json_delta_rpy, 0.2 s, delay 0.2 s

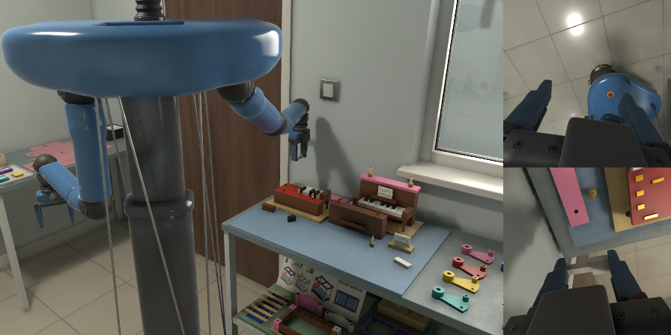R 624 -520 904, 0 0 -100, -65 76 0, 55. L 310 440 809, 0 0 -100, 30 -95 0, 94. Base. Camera -1157 -152 1563, 93 -8 -37, -9 -100 -1

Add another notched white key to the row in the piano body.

{"right": {"position": {"x": -12.4, "y": 2.7, "z": 0.3}, "rotation": {"roll": 0.2, "pitch": -0.2, "yaw": 16.7}, "grip": 0.51}}
